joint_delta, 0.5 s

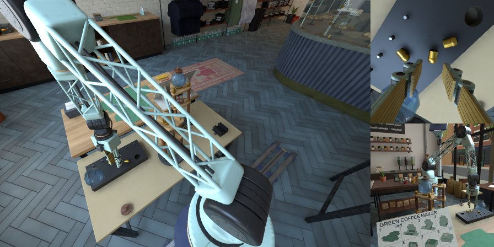R joints -19 54 115 38 18 39, 639 282 825, -11 16 -98, -84 -54 1, 45. Torso joints 234. Base. Camera 43 163 1661, 53 -40 -75, -60 -80 0

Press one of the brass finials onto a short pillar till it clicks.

R501530494569481432500 B500500500
